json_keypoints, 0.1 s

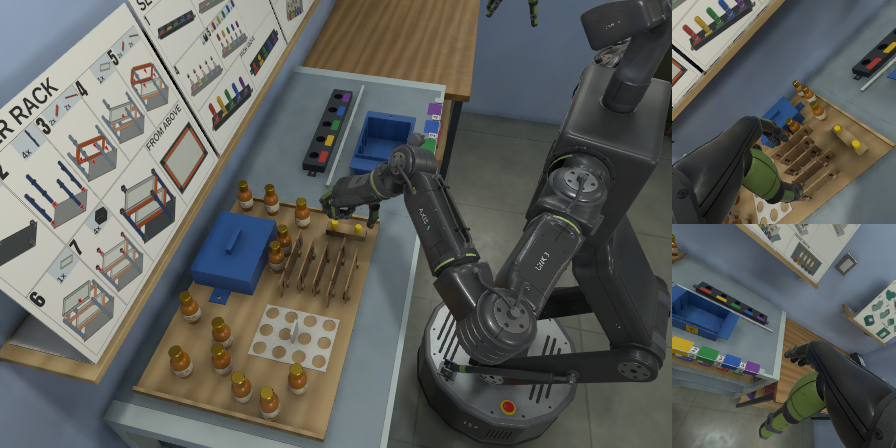R 313 -372 1168, 0 0 -100, 100 0 0, 96, tips 15 -12 123, 21 106 124, 4 106 125, -13 107 122, -28 104 102. L 411 342 1027, 4 0 -100, -99 -10 -4, 66, tips 15 -6 124, 24 -85 125, 6 -89 125, -10 -40 66, -21 -39 60. Base. Camera 112 956 1778, 32 -58 -75, -88 -48 0
{"right": {"points": [312.9, -372.4, 1287.7, 254.9, -372.3, 1167.7, 370.9, -372.4, 1167.7], "thumb": [14.9, -12.0, 123.1], "index": [21.1, 105.6, 124.2], "middle": [4.0, 106.3, 125.3], "ring": [-12.5, 106.7, 121.6], "little": [-28.1, 104.4, 102.2]}, "left": {"points": [406.8, 341.9, 1146.7, 368.3, 338.0, 1025.2, 454.1, 346.5, 1028.4], "thumb": [15.1, -5.8, 124.4], "index": [23.8, -85.4, 125.4], "middle": [6.0, -88.7, 125.4], "ring": [-10.2, -40.1, 66.0], "little": [-21.5, -39.3, 59.9]}, "base": [0.0, 0.0, 0.000]}

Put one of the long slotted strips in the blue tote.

{"right": {"points": [312.8, -372.1, 1287.8, 254.8, -372.1, 1167.8, 370.8, -372.1, 1167.8]}, "left": {"points": [413.1, 361.6, 1104.5, 389.6, 356.6, 982.4, 453.7, 368.1, 987.1], "thumb": [15.2, -18.3, 124.4], "index": [23.8, -73.4, 125.4], "middle": [6.0, -76.8, 125.4], "ring": [-10.2, -40.2, 65.9], "little": [-21.1, -39.3, 60.1]}, "base": [-0.1, 0.1, 0.000]}
